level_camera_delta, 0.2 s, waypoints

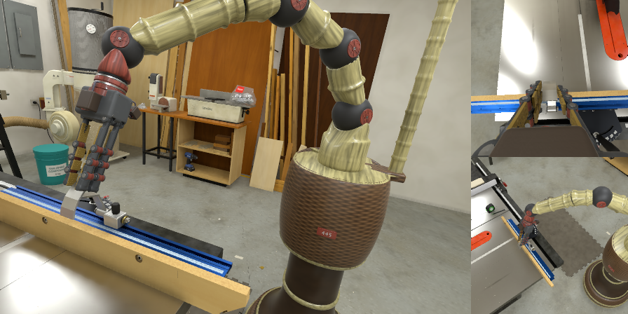R -279 223 469, -15 90 -40, -93 0 36, 34. Camera 1277, 3 30 95, 99 -11 0

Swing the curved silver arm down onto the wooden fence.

R491525474499500501499
